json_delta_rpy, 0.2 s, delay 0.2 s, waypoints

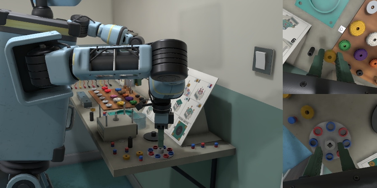R 404 -164 47, 0 0 -100, 42 91 0, 32. L 501 357 148, 1 -1 -100, -30 95 -1, 24. Base. Camera -44 -1129 529, 34 90 -27, 93 -36 1

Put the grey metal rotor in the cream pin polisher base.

{"right": {"position": {"x": 0.1, "y": 0.0, "z": -11.0}, "rotation": {"roll": 0.5, "pitch": -0.1, "yaw": 0.5}}, "left": {"position": {"x": 0.3, "y": 0.1, "z": -0.2}, "rotation": {"roll": 0.0, "pitch": 0.1, "yaw": 0.0}, "grip": 0.16}, "base": {"forward": -0.5, "left": 0.4, "turn_left": 0.0}}
